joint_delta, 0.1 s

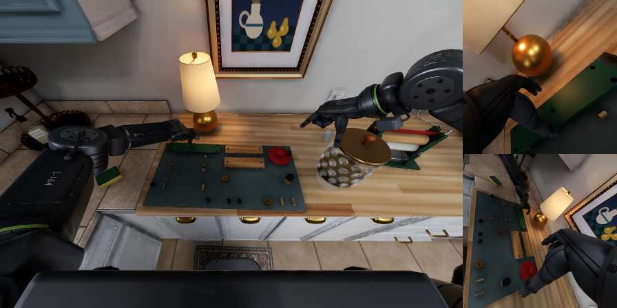R joints 103 79 -86 127 98 -65 6, 426 -236 371, 0 0 -100, 73 68 0, 60, tips 12 -10 103, 13 89 104, 5 36 62, -8 33 56, -18 33 50. L joints 79 29 -114 62 58 -32 59, 667 201 69, 0 0 -100, -100 4 0, 72, tips 12 3 105, 20 -82 105, 6 -81 105, -8 -34 55, -18 -33 50. Torso joints 911. Base. Head 0 52. Camera 130 -1 664, 61 0 -79, 0 -100 0

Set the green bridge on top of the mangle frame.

R500500500500500500500501t500500500i500500500m500501500r500500500l500500500 L495497500493500504499499t500500500i500500500m500500500r500500499l500500500 B500500500
